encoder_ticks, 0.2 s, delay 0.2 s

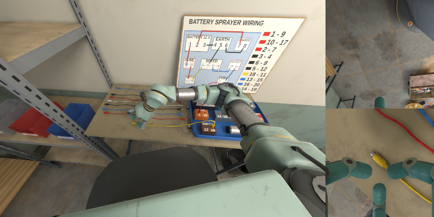R joints 72 22 -83 114 -138 78 -2, 446 69 40, 17 50 -85, -27 -80 -53, 22, tips 0 -19 133, 16 9 133, -17 9 132. L joints 167 79 -117 129 -120 164 -106, 220 384 326, 0 0 -100, 0 -100 0, 142, tips 0 82 147, 71 -41 147, -71 -41 147. Torso joints 351. Base. Head -10 50. Camera 100 -12 531, 63 -11 -77, -17 -99 0
2864,2303,1101,3346,474,2934,2028,22,0,-19,133,16,9,133,-17,9,132,3953,2951,717,3519,680,3918,836,142,0,82,147,71,-41,147,-71,-41,147,351,0,0,2048,1935,2618

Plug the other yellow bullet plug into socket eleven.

2830,2275,1082,3307,436,2913,2041,22,0,-20,133,16,9,133,-17,9,132,3953,2951,718,3519,681,3918,838,142,0,82,147,71,-41,147,-71,-41,147,351,0,0,2048,1935,2618
